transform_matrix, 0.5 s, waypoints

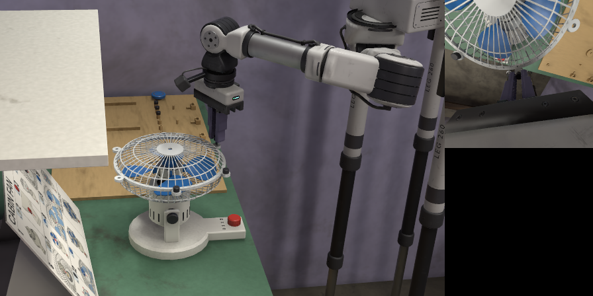R 629 -23 217, 0 0 -100, 16 -99 0, 12. Base. Camera 1358 1205 930, -46 -76 -46, -87 50 4
matrix: 0.987 0.158 -0.002 0.629 0.158 -0.987 -0.004 -0.023 -0.003 0.003 -1.000 0.217; gripper: 0.012
base: 0.000 0.000 0.000

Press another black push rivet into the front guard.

matrix: 0.987 0.159 -0.002 0.629 0.159 -0.987 -0.004 -0.023 -0.003 0.004 -1.000 0.200; gripper: 0.000
